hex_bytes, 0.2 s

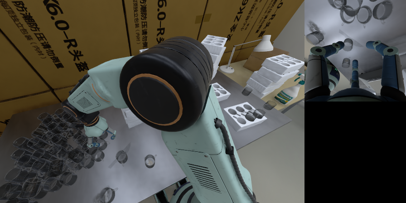R -239 533 252, 1 100 0, 48 0 88, 62, tips 0 -39 146, 34 19 146, -34 20 146. Base. Head -22 47. Camera 1505, 0 73 68, 100 0 0

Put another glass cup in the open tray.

A8C7007ED7F87F679D8F4800800800800800800800800800800800800800800
